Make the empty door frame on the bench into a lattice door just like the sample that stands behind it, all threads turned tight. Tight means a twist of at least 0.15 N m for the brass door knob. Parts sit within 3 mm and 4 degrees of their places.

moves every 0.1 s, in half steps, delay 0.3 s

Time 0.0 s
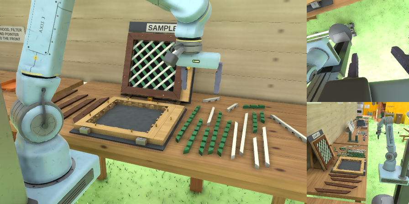C521 R521548408500600501594501466072e445471420

hold
R503510518
R507526547500500500460
R510544574500500500460
R513554592500502500460
R515558602500502500469
R514560605
R515560602
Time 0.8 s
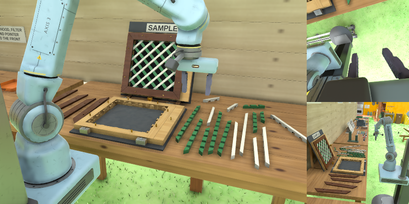C521 R524557422499600500594501465039e449474427

R516560604502502499500
R516560604e526538572
R514560600499502498500
R513560603
R514560605
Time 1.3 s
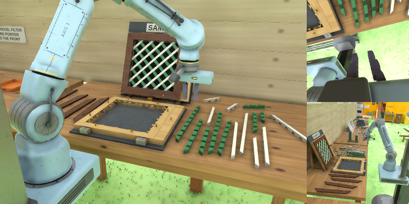C521 R528571448499600500593501464022e456480440

R515558602502502499500
R515560602
R515560602
R515560602e518570564
R516560604500502500500e517576565
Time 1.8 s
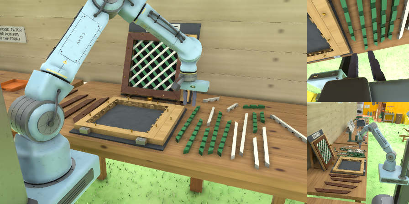C521 R532588476500600500593500463022e462493459

R515560602e519580559
R515560596
R512560584
R509552557502502499500
R505544528
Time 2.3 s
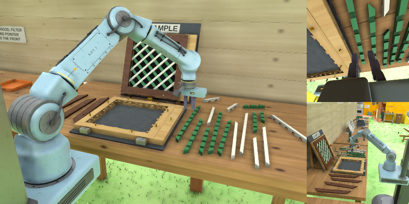C521 R536604503500600500593500462022e468512476

R503528507
R503514501
hold
hold
R500500500
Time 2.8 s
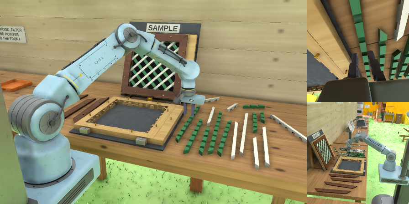C521 R537616514500600500592500461022e472527483

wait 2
R502502499
R503518497
R505534496
R503538497
R501532497
R502522499
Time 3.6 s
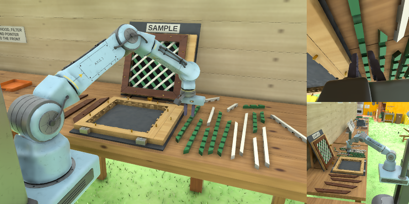C521 R538617514500600500592500461022e473528483

R504512498500500500478
R502506499
hold
R500500500
hold
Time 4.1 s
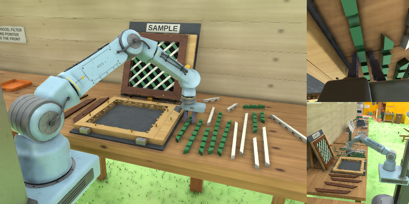C521 R539625513500600500592500461022e475532484

hold
R500494500
R498466501
R487438501500496500500
R453428502499484498500
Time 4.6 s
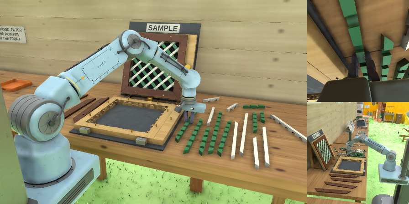C521 R539625513500600500592500461015e475532484

R419440504498474501500e432426499
R393462509500466500500
R382486509500462500500
R379498508498462501500
R379498506498462501500
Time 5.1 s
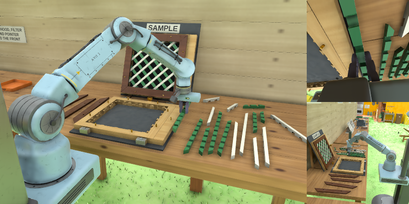C521 R529611513500600500596500471015e466519482

R379500506500462500500
R379500506500462500500
R379500508498462501500e434468493
R381500507498462501500e434472493
R388502508500464500500e442476492
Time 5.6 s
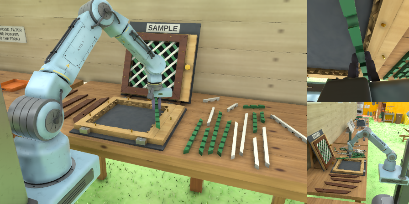C521 R497609515500600500600500507015e448504480

R403504507501468502500e453484492
R438514502501480502500e474496500
R470522500500490500500e492506508
R490518502
R498508501
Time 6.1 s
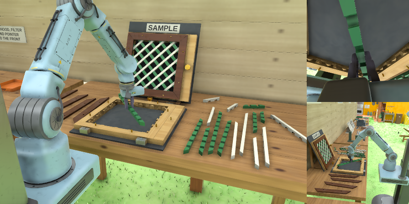C521 R465610518500600500591500541015e430497478

hold
R502500499
hold
hold
R506512498
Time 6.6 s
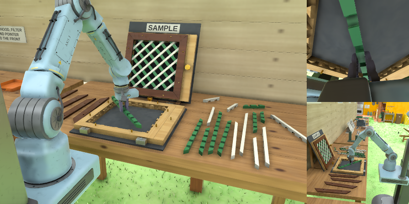C521 R463613518500600500590500543015e431498479

R511522495
R509520496
R501512497501500502500
R499510498
R499510498
R497510499
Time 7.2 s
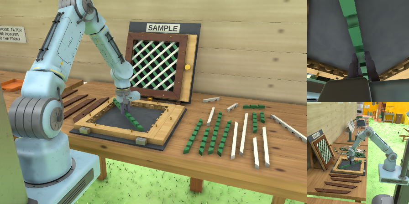C521 R465617517500600500590500544015e433500480

R498512501
R500514500
R498512501
R500508500
R500504500
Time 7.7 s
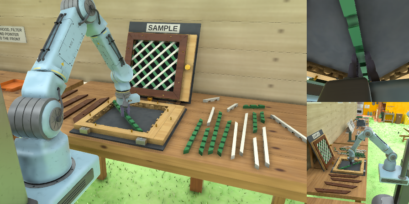C521 R464620517500600500590500543015e434501482

hold
hold
R500504500500500500510
R500504500500500500508
hold
hold
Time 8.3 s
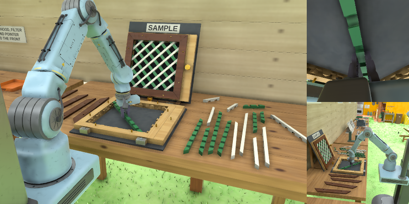C521 R464621517500600500590500543015e435502482

R499498498
R497498497
R497488497
R498472501
R500456500
R498444501
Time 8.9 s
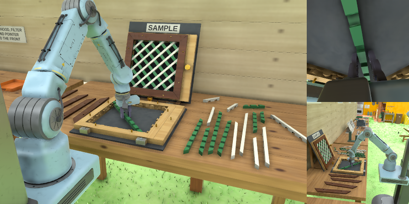C521 R464621516500600500590500543023e435502482

R500444500
R500450500
R500466500
R500484500
hold
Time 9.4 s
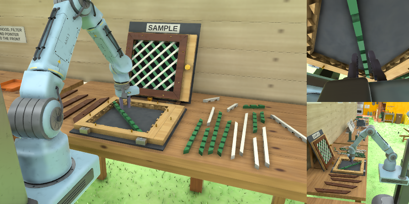C521 R464608516500600501590500543023e431495476

hold
R500500500
hold
B500499494
B500497483
B500495470
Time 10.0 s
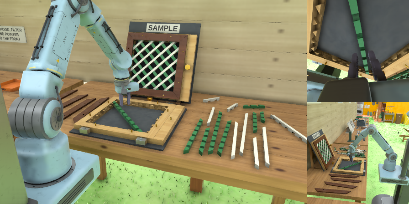C521 R463605516500600500590500543023e430493474

B500492458
B501490447
B501489439
B501488433
B503487427
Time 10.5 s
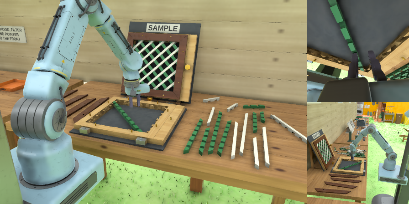C521 R478605510500600500594500534023e438493471

B504486424
B504486423
B504487425
B505488428
B506489431
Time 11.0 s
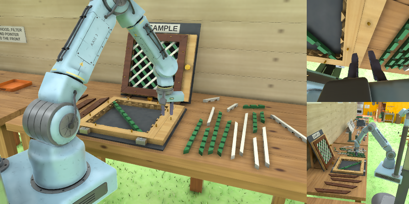C521 R514605487500600500600500508023e465493461

B506491440
B505492449
B504494459
B503497469
B501499482
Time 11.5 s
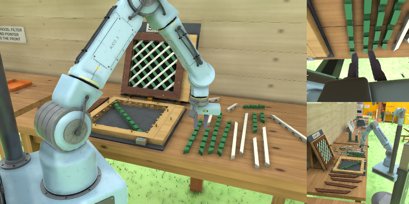C521 R542605459500600501598500482023e489493445

hold
hold
hold
hold
R491506534500504500500
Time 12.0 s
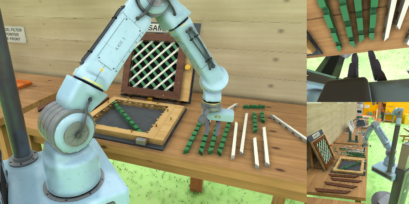C521 R549605449500600501597500475023e496493438

R482514571500508500500
R473520601500510500500
R471522606500510500500
R471526606500510500500
R473530596500510500500
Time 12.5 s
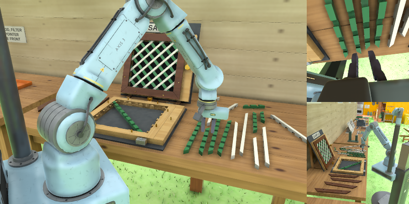C521 R546607459500600500596500471023e494494443

R484532559
R493532525500502500500
R499522507e500516515
R499510503
R500502500
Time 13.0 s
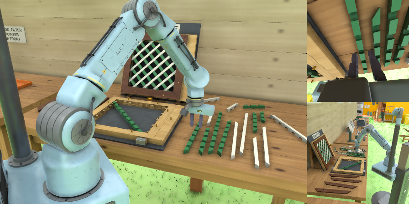C521 R540615482500600500593500464023e490504458

hold
R502500499
hold
hold
R498516501
R496530502
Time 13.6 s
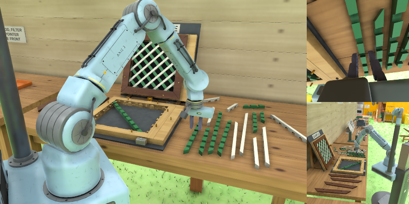C521 R540617482500600500593500464023e490506460

R498534501
R500528500
R502522499
R504514498500500500477
hold
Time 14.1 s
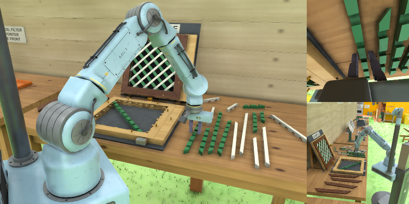C521 R540622482500600500593500464023e492508461

hold
hold
hold
hold
R500494500
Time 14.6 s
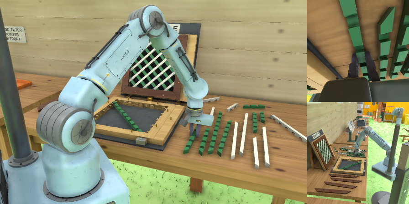C521 R541625482500600500593500464015e493510462

R499468503
R492442508500498500500
R465434526500486500500
R438446548500474500500
R419466565500466500500
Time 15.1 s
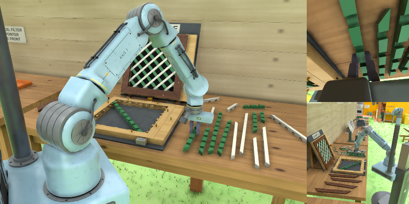C521 R540618483500600500593500464015e490506460

R412486568500464500500e440488521
R411498571500462500500
R408500574500462500500
R411500571500464500500
R411500571500464500500
